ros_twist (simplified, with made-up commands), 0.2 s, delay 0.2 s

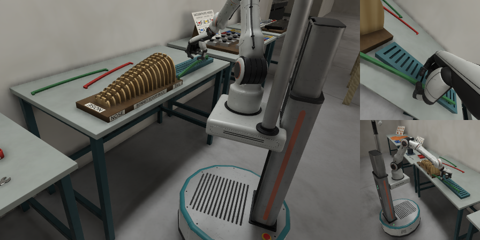R 452 -491 888, -1 -1 -100, 99 -15 -1, 11, tips 25 44 155, 25 90 157, 9 62 105, -14 57 94, -30 55 84. Base. Camera 2 1064 1381, 28 -81 -51, -93 -35 6

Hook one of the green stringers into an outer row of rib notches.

twist: {linear: {x: -0.004, y: -0.011, z: -0.060}, angular: {x: 0.00, y: 0.00, z: 0.05}}
gripper: {position: 0.011}
thumb: {thumb_x: 0.000, thumb_y: 0.000, thumb_z: 0.000}
index: {index_x: 0.000, index_y: 0.000, index_z: 0.000}
middle: {middle_x: 0.000, middle_y: 0.000, middle_z: 0.000}
ring: {ring_x: 0.000, ring_y: 0.000, ring_z: 0.000}
little: {little_x: 0.000, little_y: 0.000, little_z: 0.000}
cmd_vel: {linear: {x: 0.000, y: 0.000}, angular: {z: 0.00}}
